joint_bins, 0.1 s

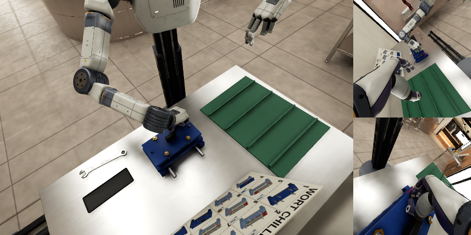R joints 47 29 -56 81 89 -93 -90, 474 -114 83, 0 0 -100, -67 74 -1, 6, tips 17 31 106, 18 61 108, 6 43 74, -10 40 66, -21 39 60. L joints 106 83 -95 129 114 -64 -25, 388 243 347, 0 0 -100, -37 93 0, 70, tips 15 -5 125, 24 -89 125, 6 -89 125, -10 -40 66, -22 -40 59. Torso joints 839. Base. Camera 898 -171 745, -57 9 -82, 29 95 -10

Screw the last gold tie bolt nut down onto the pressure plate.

117 137 136 144 119 150 166 0 129 134 125 130 123 125 128 128 127 128 128 127 128 128 128 128 128 128 128 128 128 128 187 128 128 128 128 128 128 128 128 128 128 128 128 128 128 128 128 128 128 128
